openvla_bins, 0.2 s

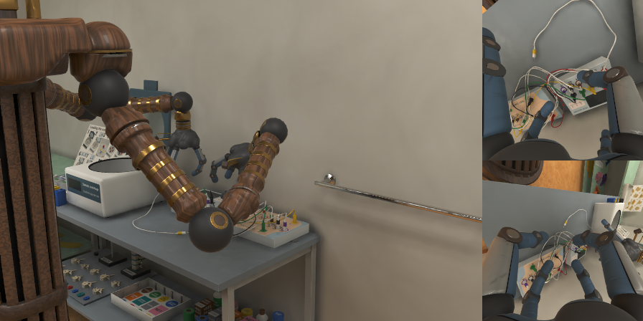R -46 76 1713, -51 57 64, 12 -69 71, 71, tips 0 -50 179, 40 0 179, 0 40 179, -42 0 179. L -221 49 2063, 2 97 25, -89 -9 44, 70, tips 0 51 179, 143 0 161, 0 -39 170, -146 0 157. Base. Camera 755, -1 -97 -24

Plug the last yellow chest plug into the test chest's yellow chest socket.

128 128 128 128 128 128 72 128 134 128 128 128 128 128 128 128 131 128 128 130 133 113 129 168 138 64 128 122 122 128 128 128 128 135 126 128 128 128 128 128 128
